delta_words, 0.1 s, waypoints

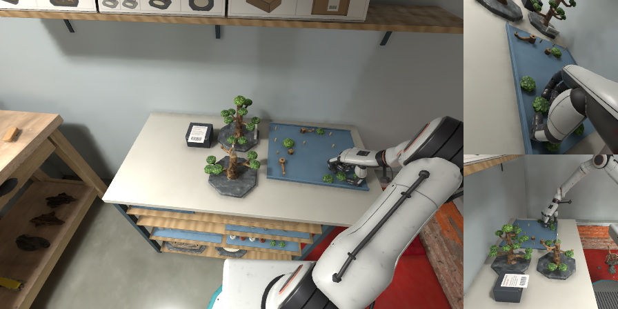R 495 780 534, -1 100 0, -68 -1 73, 23, tips 23 35 155, 24 98 156, 9 62 105, -14 57 94, -30 56 84. Base. Camera 786, 0 76 65, 100 0 0

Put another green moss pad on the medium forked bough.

R right 1 down 3 near 2 tipaway 0 close 2t500501500i500499500m500500500r500501499l500501499 B500500500
